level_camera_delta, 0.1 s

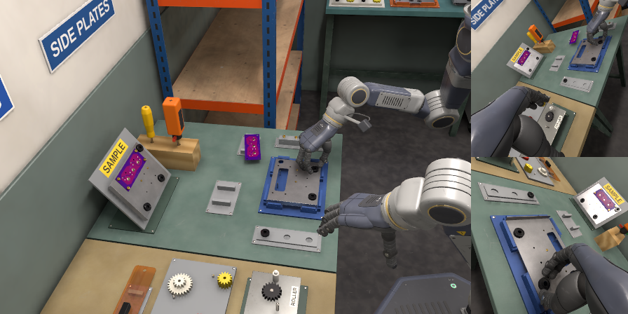R 181 829 961, 0 100 0, -92 0 -38, 22, tips 14 28 123, 24 64 125, 7 67 125, -10 42 58, -22 41 52. L 187 611 501, 0 100 0, 67 0 -74, 96, tips 15 12 123, 21 -106 124, 4 -106 125, -13 -107 122, -28 -104 102. Base. Camera 864, -3 63 78, 100 6 0

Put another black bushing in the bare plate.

R500495500500500500509t501491501i500500500m500500500r500500500l500500500 L500500500 B500500500
